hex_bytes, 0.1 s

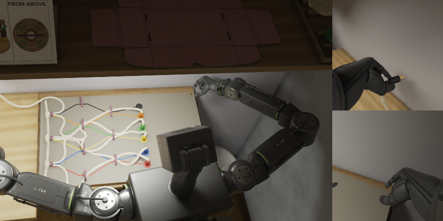R 308 1300 996, -57 82 -9, -16 0 99, 13, tips 13 21 105, 13 57 106, 5 37 62, -8 34 55, -18 33 50. L -459 1157 897, 26 74 62, 93 -1 -38, 5, tips 13 -26 104, 14 -50 106, 6 -38 53, -9 -36 48, -18 -35 43. Base. Camera 1385, 12 82 56, 99 -14 0

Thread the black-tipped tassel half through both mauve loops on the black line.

8E4829880800800800D618008008008008008008008008008008008008008008007327C18CF8177B87F9FFF800800800800800800800800800800800800800800800800800800
